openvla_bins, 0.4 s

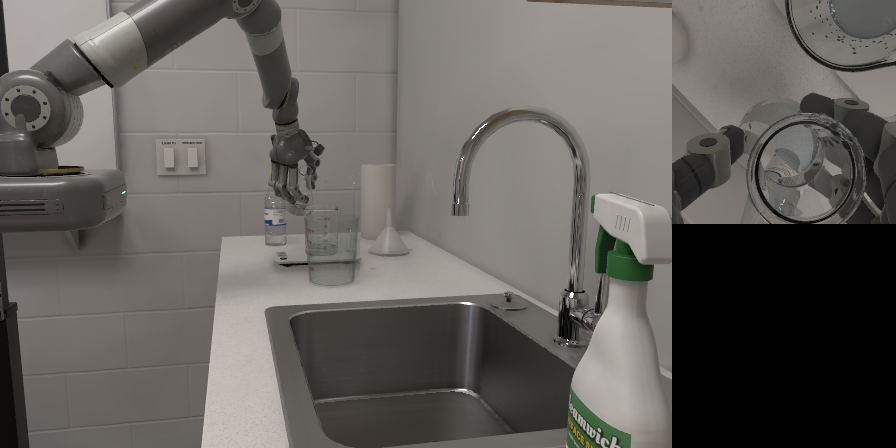R -96 -93 1505, 14 81 56, -61 52 -60, 54, tips 0 -40 175, 30 20 178, 0 37 178, -30 29 178. Camera 1229, 0 -99 -16

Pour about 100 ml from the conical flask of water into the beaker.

128 128 128 128 128 128 65 128 128 128 128 128 128 128 128 128 128 128 128
